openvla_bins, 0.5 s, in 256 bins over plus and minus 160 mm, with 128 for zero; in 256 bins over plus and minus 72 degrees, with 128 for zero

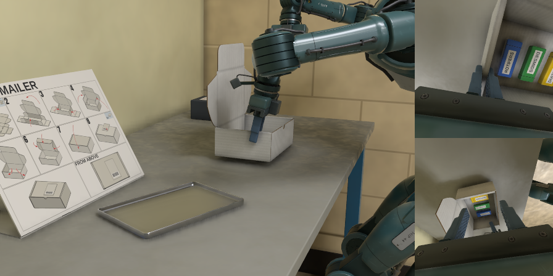R 253 -237 1673, -9 99 -6, 93 6 -37, 60. L 128 -3 1427, -20 93 31, 39 -21 90, 9. Base. Camera 416, 0 -97 -24

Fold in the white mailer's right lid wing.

127 124 150 100 196 123 140 132 138 133 128 128 128 1 128 128 128
